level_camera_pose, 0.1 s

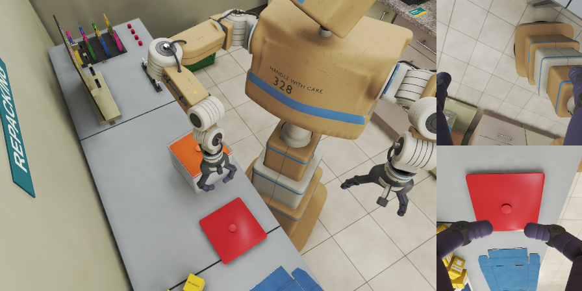R -30 917 452, 10 98 -17, 88 0 47, 31, tips 0 -25 131, 0 22 130. L 380 773 336, 0 100 0, -85 0 53, 126, tips 0 75 146, 0 -74 147. Base. Camera 1925, -3 83 55, 100 4 0
R493729363510598483588500547031t500500500i500500500 L595693334500600500415500553126t500500500i500500500 B500500500

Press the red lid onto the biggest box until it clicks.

R496736356512597479587500549037t500497500i500505500
